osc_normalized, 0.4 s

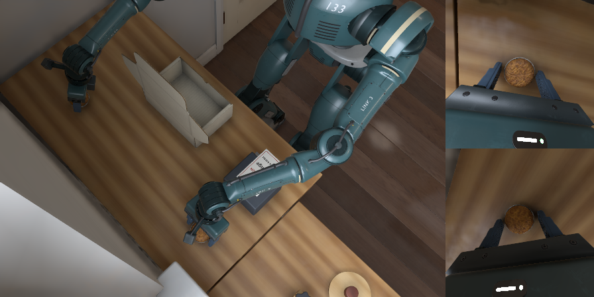R 670 -369 20, 20 -18 -96, -70 -71 -1, 72. L 684 173 14, 25 1 -97, 0 -100 -1, 72. Base. Camera 808 377 1239, -25 -25 -93, -72 70 0

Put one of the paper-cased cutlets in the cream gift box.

[0.005, -0.001, -0.001, 0.000, 0.000, 0.000, -0.20, 0.000, 0.001, 0.005, 0.007, -0.002, -0.004, -0.20, 0.000, 0.000, 0.000]
